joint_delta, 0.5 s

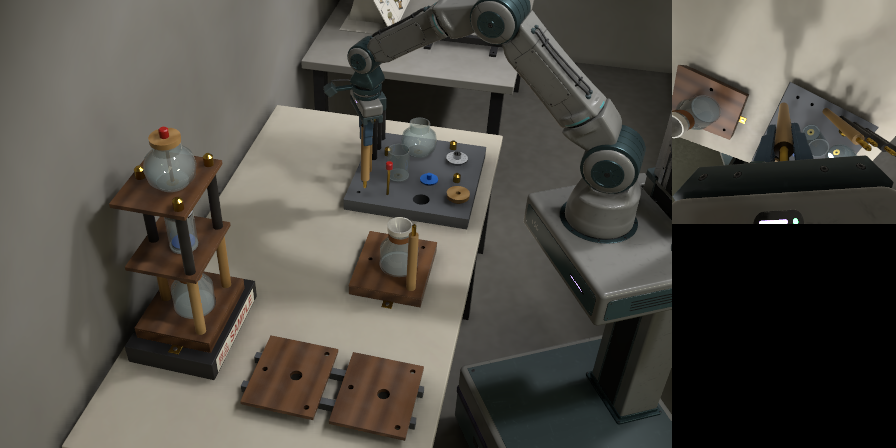R joints 39 39 -7 87 5 53 -49, 472 -401 199, 0 -1 -100, 1 -100 1, 20. Torso joints 532. Base. Camera 944 1205 1325, -18 -75 -64, -97 25 -2

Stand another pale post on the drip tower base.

R351428468627517449751490 B500500500
